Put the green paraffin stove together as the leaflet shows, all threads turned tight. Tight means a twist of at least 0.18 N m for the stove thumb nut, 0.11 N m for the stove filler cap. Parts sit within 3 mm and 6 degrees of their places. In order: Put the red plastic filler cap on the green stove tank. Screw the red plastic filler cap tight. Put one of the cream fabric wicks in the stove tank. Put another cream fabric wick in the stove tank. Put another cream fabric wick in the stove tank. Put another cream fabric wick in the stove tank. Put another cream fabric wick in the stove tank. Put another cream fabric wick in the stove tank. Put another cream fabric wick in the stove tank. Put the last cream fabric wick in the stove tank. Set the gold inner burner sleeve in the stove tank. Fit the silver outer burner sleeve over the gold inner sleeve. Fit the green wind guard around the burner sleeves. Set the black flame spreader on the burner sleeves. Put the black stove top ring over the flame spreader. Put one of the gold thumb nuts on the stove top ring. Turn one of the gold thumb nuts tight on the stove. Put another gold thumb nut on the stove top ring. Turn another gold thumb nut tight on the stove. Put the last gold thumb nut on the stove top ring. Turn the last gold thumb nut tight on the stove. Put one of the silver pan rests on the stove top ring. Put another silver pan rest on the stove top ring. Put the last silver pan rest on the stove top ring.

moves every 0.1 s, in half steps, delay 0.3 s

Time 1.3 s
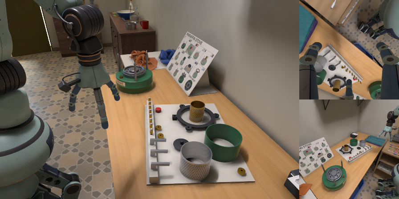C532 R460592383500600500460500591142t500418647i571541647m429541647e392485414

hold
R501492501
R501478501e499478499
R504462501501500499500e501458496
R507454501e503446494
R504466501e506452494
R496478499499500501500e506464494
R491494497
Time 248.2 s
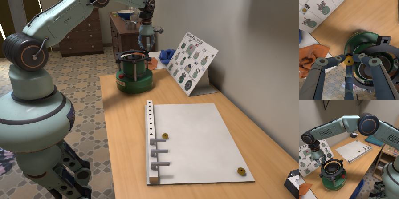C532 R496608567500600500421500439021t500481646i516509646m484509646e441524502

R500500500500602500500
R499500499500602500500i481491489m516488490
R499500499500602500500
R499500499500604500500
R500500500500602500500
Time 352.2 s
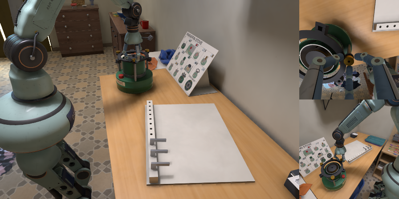C532 R479608526500600500447500415033t500475646i521512646m479513646e429492477

R500500500499390499500
R499500501500388500500t500499500
R500500500500388500500
R500500500500392500500
R500500500500392500500
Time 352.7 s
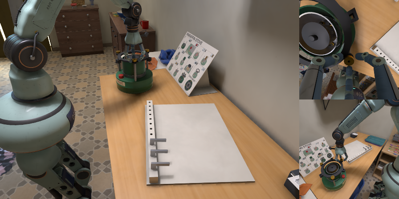C532 R479608526500600500540500408037t500474646i523513646m477513647e429492477

R500500500500390500500
R500500500499390499500
R500500500499392499500
R500500500499390501500
R500500500499390501500
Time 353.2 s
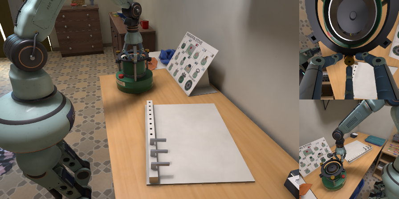C532 R479608526501600500599499488037t500473646i523513646m477513647e429492477

R500500500500390500500
R500500500500388500500
R500500500500390500500
R500502500500388500500
R500500500499390499500
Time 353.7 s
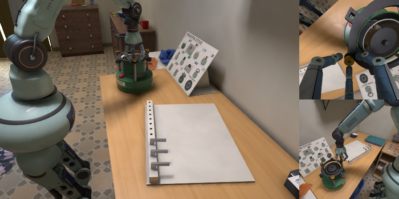C532 R479608526500600500561500579037t500473646i523513646m477513647e429492477

R500500500499390499500
R500500500500388500500
R500500500500390500500
R500500500500390500500
R500500500500390500500
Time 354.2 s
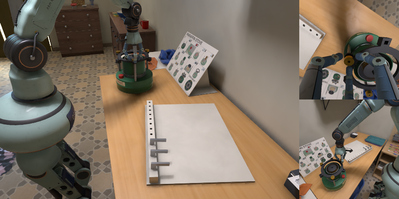C532 R479608526500600500462500592037t500473646i523513646m477513647e429492477

R500500500499390499500
R500500500499388499500
R500500500500388500500
R500500500500388500500
R500500500500398500500
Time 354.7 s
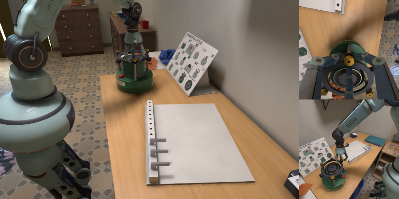C532 R479608526500600500401500514037t500473646i523513646m477513647e429492477

R500500500500436500500
hold
hold
hold
Rt500504501i497498501m505497500
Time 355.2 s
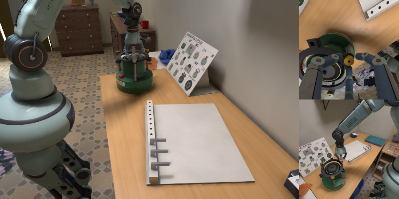C532 R479608526500600500416500446037t500473646i523513646m477513647e429492477

hold
Rt500505500i496498500
Rt500505500i495497500m504498500
Rt500504498i496498498m504498498
Rt500508497i490494496m510494495
Rt500511495i487492493m515491492
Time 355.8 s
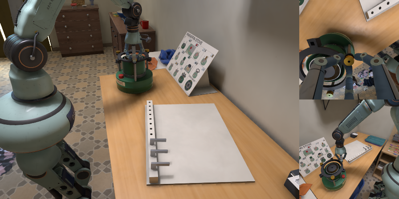C532 R479608526500600500416500446027t500479647i519511647m482511647e429492477

hold
Ri488493494
R500500500
R500500500500524500500
R500500500500568500500
R500500500500598500500
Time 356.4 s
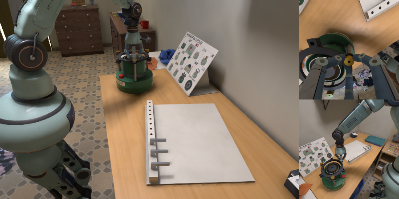C532 R479608526500600500416500446021t500481646i516509646m484509646e429493477

R500500500500610500500t500511495i486494493m513491493
R501500499500610500500t500513494i484493492m515489491
R500500497500610500500t500514493i482492490m517488490
R499500499501610501500t500515493i482491490m518487489
R499500499501610501500
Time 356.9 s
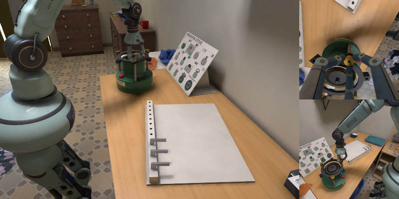C532 R479608526500600500402500519021t500481646i517509646m485510646e429493477

R499500499500612500500m518488489
R500500500500612500500
R500500500500612500500
R499500499501610501500
R499500499501612501500
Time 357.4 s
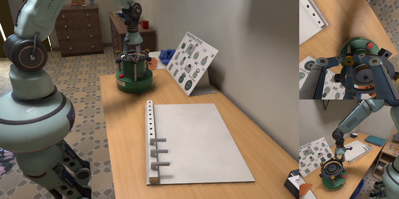C532 R479608526500600500457500590020t500482646i516509645m485509646e429492477

R500500500500610500500
R500500500500612500500
R500500500501612501500
R500500500501610501500
R500500500500612500500
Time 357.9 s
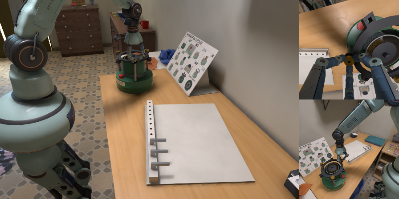C532 R479608526501600500564500576020t500482646i516509645m485510646e429493477

R499500501500612500500
R500500500500612500500
R500500500500612500500
R500500500500612500500
R500500500501610499500t500513494i482492491m517487490
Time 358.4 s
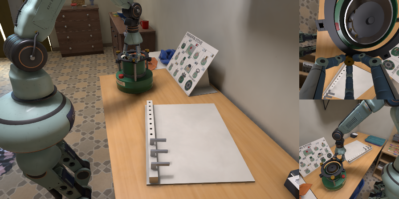C532 R479608526500600500599500483020t500482646i516509645m485510646e429493477

R500500500501610499500
R500500500500610500500
R500500500501612501500
R500500500500610500500i483492491m516488490
R500500500500608500500
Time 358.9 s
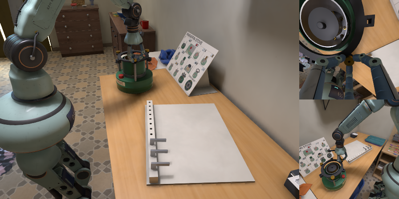C532 R479608526500600500544500410020t500482646i516509646m485509646e429493477

R500500500500586500500t500512494i485493492
R500500500500540500500m515489491
R500500500500510500500t500510496i488495494m513490493
Rt500508496i490496495m510492494
hold
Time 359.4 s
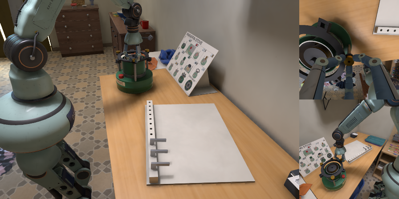C532 R479608526500600500448500415021t500481646i516509646m484509646e429493477

Rt500505498i494498498m506496497
Rt500501500i499500500m501500500
R500498500t500498500i502501500m498501500
Rt500496500i503502500m497502500
Rt500494500i505503500m494503500
Ri505503500
Ri503502500
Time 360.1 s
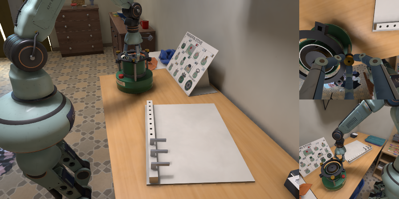C532 R479608526500600500447500415026t500479646i518510646m482511646e429493477

hold
R500500500500476500500
R500500500500432500500i500500501
R500500500500400500500
R500500500500390500500
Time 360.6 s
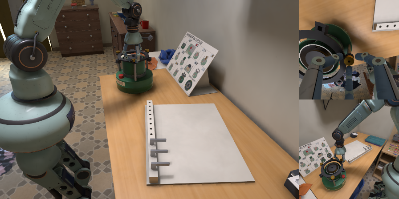C532 R479608526500600500452500412036t500474646i522513646m477513647e429493477

R500500500500388500500
R500500500500388500500
R500500500500390500500
R500500500500390500500
R500500500500388500500
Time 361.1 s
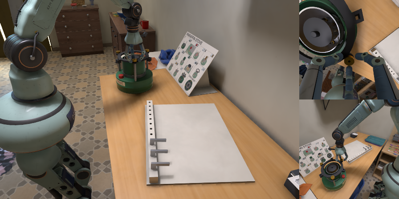C532 R479608526500600500549500413036t500474646i522513647m477513647e429493477

R500500500500390500500
R500500500500390500500
R500500500500388500500
R500500500500392500500
R500500500500388500500
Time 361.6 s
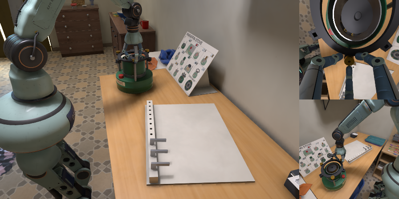C532 R479608526500600500600500499036t500474646i522513647m477513647e429493477

R500500500500390500500
R500500500500388500500
R500500500500388500500
R500500500499390499500
R500500500499388499500
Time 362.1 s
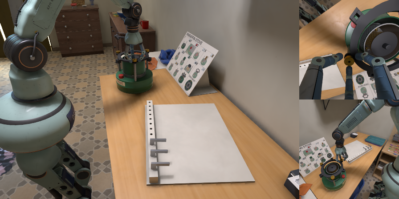C532 R479608526500600500552500586036t500474646i522513647m477513647e429493477

R500500500500390500500
R500500500500390500500
R500500500500388500500
R500500500500390500500
R500502500500390500500
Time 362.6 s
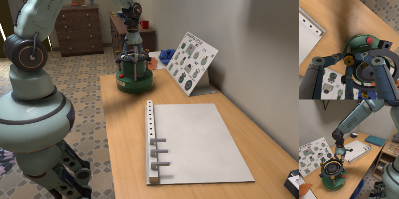C532 R479608526500600500452500588036t500474646i522513647m477513647e429492477

R500500500499388499500
R500500500499388499500
R500500500500388500500
R500500500500388500500
R500500500500414500500
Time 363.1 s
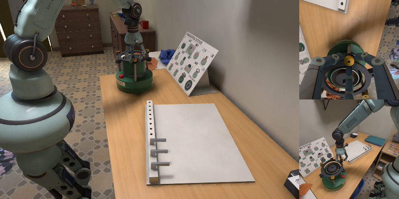C532 R479608526500600500400500503036t500474646i522513647m477513647e429493477

R499500499500460500500
R500500500500490500500
R500500500
R500500500500500500500
hold
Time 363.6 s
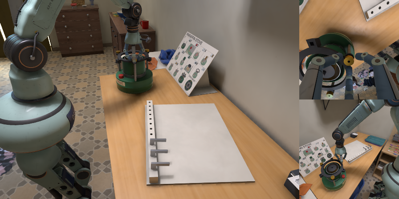C532 R479608526500600500416500446036t500474646i522513647m477513647e429493477

Rt500505500i495497500m505497500
hold
Ri495497500
Rt500501500i498499499m501499499
Rt500505498i493496497m506496497
Rt500511496i486492493m513492494
Rt500509496i488493494m511493495
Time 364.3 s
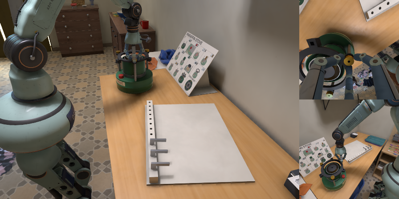C532 R479608526500600500416500446025t500479646i517510646m482510646e429493477

Rt500509496i487492493m512493494
Rt500510496i487492493m513493494
R500500500
R500500500500524500500
R500500500500568500500
R500502500500600500500
R500502500500608500500t500510495i485492492m513492493
R500500500500610500500t500512495i483491491m515490492
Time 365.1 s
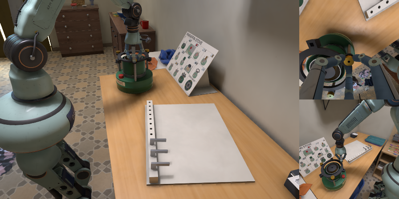C532 R479608526500600500409500459021t500481646i516509646m484510646e429493477

R500500500500612500500t500513494i481491490m517489490
R500500500500612500500t500514493i480490488m518489489
R499500499501610501500
R499500499501610501500
R500500497500610500500
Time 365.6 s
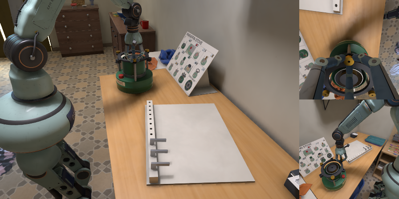C532 R479608526500600500412500548021t500481646i516508646m485510646e429493477

R499500499500612500500
R499500499500612500500
R499500499500612500500
R499500499500612500500t500513494i480490489m517488489
R499500499501612501500
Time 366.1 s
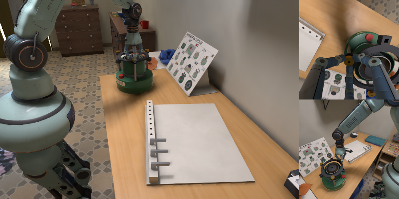C532 R479608526500600500507500600020t500481645i516509646m485510646e429493477

R499500499501610501500
R499500499500608500500
R499500499500610500500
R499500499500612500500
R499500499501610501500
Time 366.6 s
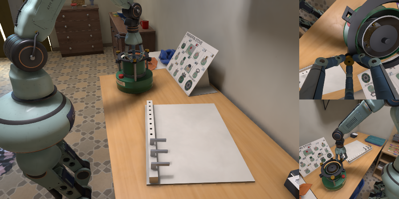C532 R479608526500600500590500544020t500482645i516509646m485510645e429493477

R497500500501610501500
R497500500500610500500
R500500500500612500500
R500500500500610500500
R499500501500610500500
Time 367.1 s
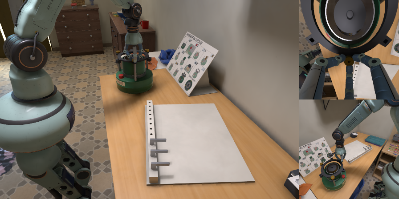C532 R479609526500600500583500444020t500481645i516509646m485510645e429493477

R499500501500612500500
R500500500500610500500
R500500500500610500500i479491489m517487490
R500500500500586500500
R500500500500542500500
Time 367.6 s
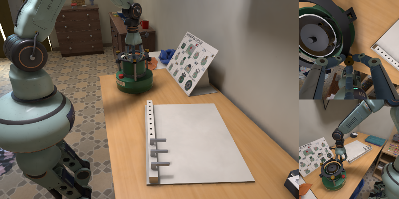C532 R479609526500600500494500400020t500481645i516509646m485509645e429493477

hold
hold
Rt500510495i485493492m514491492
Rt500504499i495497498m505497498
Rt500499500i501500500m499500500
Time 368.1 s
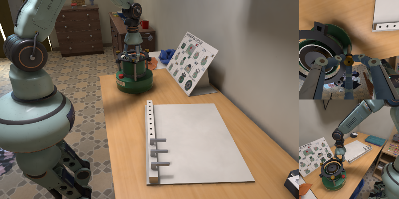C532 R479609526500600500447500415020t500481646i515509646m484509646e430493477

Rt500497500i503502500m497501500
Rt500495500i504503500m496502500
R500500500t500494500i506504500m495503500
Rt500496500i505503500
Rt500498500i503501500
R500500500500492500500
R500500500500456500500
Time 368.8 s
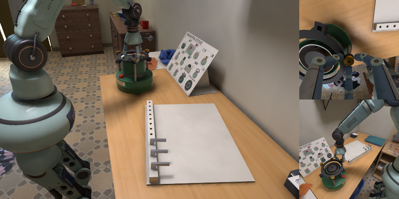C532 R479608526500600500447500415035t500474646i522513646m478512646e429493477

R500500500500416500500
R500500500500398500500
R500500500500396500500m500501500
R500500500500394500500
R500500500500394500500
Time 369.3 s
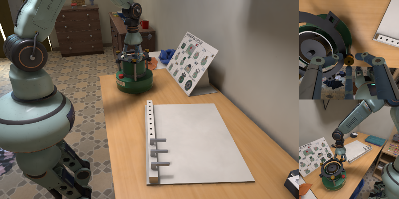C532 R479608526500600500497500400036t500474646i523513646m477512646e429493477

R500500500500396500500
R500500500500396500500
R500500500500394500500
R500500500500394500500
R500500500500394500500
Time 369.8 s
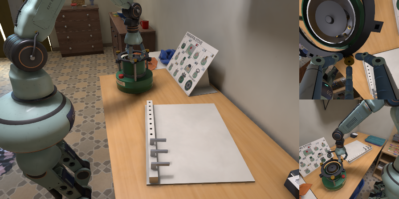C532 R479608526500600500583500444036t500474646i523513646m477513646e429493477

R500500500500394500500
R500500500499394499500
R500500500499396499500
R500500500500394500500
R500500500500396500500
